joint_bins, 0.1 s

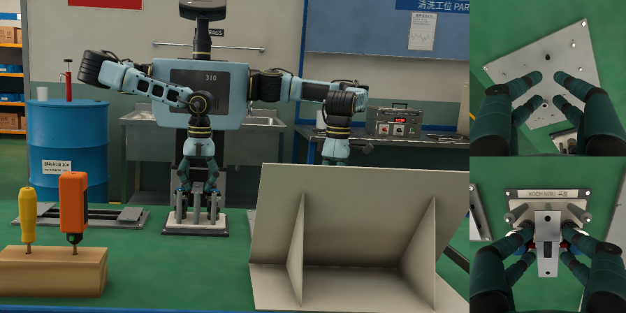R joints 98 13 -106 95 97 -75 -10, 422 18 104, 0 0 -100, -1 100 0, 35, tips 18 -26 131, 19 25 131, -19 25 131, -19 -25 131. L joints 78 73 -80 101 -94 90 4, 462 376 125, 0 0 -100, 92 -40 0, 13, tips 18 15 132, 19 -15 131, -19 -15 131, -19 15 131. Torso joints 740. Base. Camera 1563 62 415, -98 4 -19, 4 100 5

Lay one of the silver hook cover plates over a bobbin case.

131 130 132 130 131 124 126 138 128 118 128 128 138 128 128 138 128 128 118 128 128 128 128 128 128 128 128 29 128 128 128 128 128 128 128 128 128 128 128 128 128 128 128 128
